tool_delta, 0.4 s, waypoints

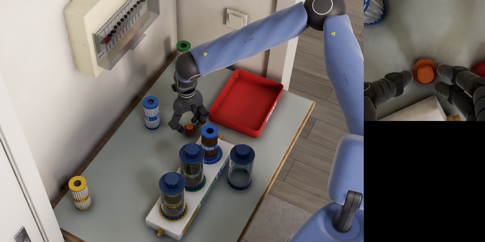R 4 1568 1266, 4 100 4, 85 -5 52, 35, tips 0 -30 176, 15 29 178, -15 27 177. Camera 2472, -1 77 63, 100 1 0

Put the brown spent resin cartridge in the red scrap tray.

R468505370501497543531t500485501i500515500m500516501
